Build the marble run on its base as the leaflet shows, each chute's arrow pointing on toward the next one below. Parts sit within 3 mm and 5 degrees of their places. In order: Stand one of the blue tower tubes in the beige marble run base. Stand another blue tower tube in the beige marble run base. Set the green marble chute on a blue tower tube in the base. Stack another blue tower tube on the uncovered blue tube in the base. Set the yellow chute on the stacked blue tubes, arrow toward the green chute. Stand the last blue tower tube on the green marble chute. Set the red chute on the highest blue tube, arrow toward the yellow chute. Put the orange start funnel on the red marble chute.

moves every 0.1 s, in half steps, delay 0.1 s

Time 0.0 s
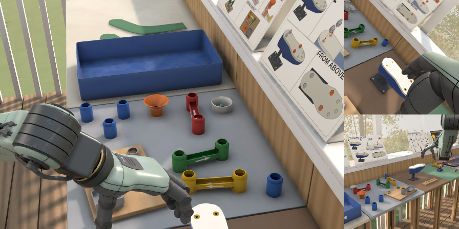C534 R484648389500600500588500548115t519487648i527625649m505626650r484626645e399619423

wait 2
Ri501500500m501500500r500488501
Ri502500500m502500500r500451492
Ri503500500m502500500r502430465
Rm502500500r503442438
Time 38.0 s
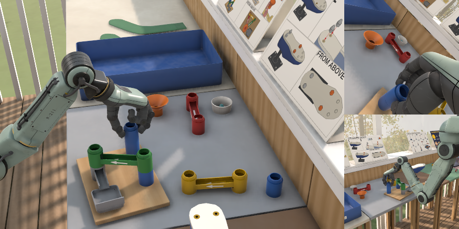C534 R467689514502600500585498553034t519530648i531583650m507583650r487552568e379689482

Rt500493500i500507500m501507500r500498503
Rt500489501i500510500m501510500r500497507
Rt500489501i500509500m501510500r500497508
Rt500494500m500506500r500499507
Rm500502500r500499505
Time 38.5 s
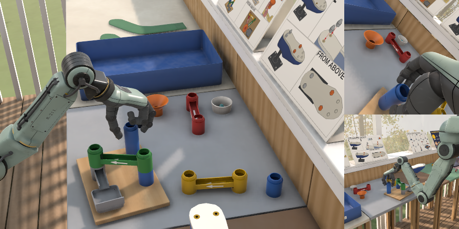C534 R467689514502600500585498553055t519520649i531593650m508593650r487549574e379689481

R500492500t500504500i500497500m500497500
R500468500500502500500t501505500i499498500m500499500
R506444496502510501500t501514499i499494500m500495499r500501498
R523438486504534502500t500501500i500498500m500498500r500500501
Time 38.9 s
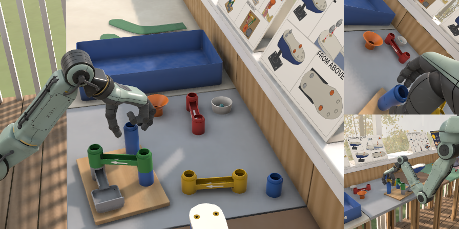C534 R467686514502600500585498552053t519521648i531593650m508593650r487548579e381688482

R543448475507556503500t500506500i500496500m500496500r500501500
R558472466509564504500t500494500i500501500m500500501r500500502
R567494461510564502500t500496500i500501500
R572508459509566500500
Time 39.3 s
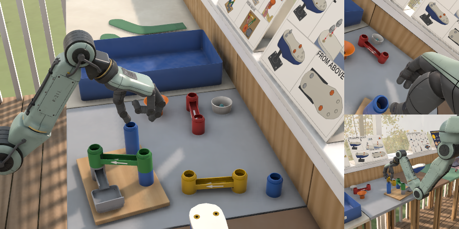C534 R475676509500600505598499519044t520526648i531589650m508590650r487549579e390683484

R570514459509566500500
R570518459508566497500
R568522460508566497500
R568524460507564494500
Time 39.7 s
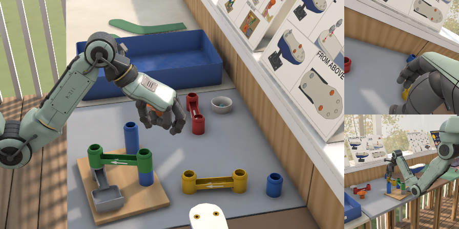C534 R491678500504599512595500469050t520522648i531591650m508591650r487549580e396680486

R570524460506566492500
R569522462506566492500
R566522463506564492500
R563522464504562491500
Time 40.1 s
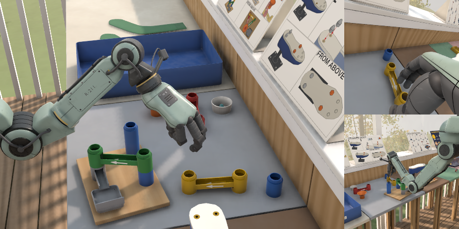C534 R506683492514598514569500428050t520522648i531591650m508591650r487549580e403674488

R560522467504560491500
R553520473501554492500
R545520476501546494500
R542520479501540494500
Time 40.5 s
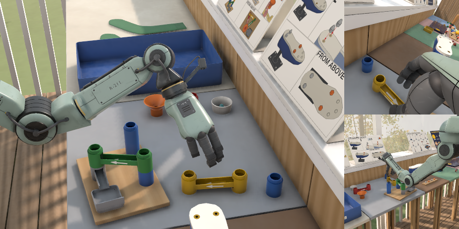C534 R520687484525596508530500405050t520522648i531591650m508591650r487549580e414664490

R532522481501534494500
R523522488501528494500
R511514494500518496500
hold
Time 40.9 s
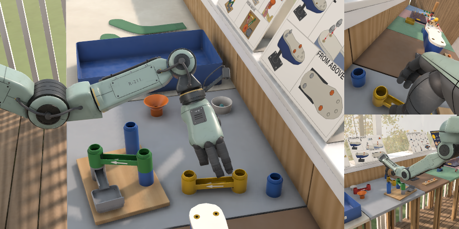C534 R528692480531595502504500400050t520522648i531591650m508591650r487549580e422653492

hold
hold
hold
R500522500t500503500i500497500m500496499
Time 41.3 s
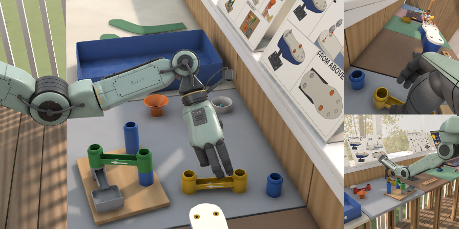C534 R528693480531595500501500400050t520522648i531591650m508591650r487549580e422652492

R498544499t500506500i500494500m500493499
R498552499t500509500i500491500m500490500
R500548500t500510500i500490500m500489500
R499538502t500509500i500489500m500489500
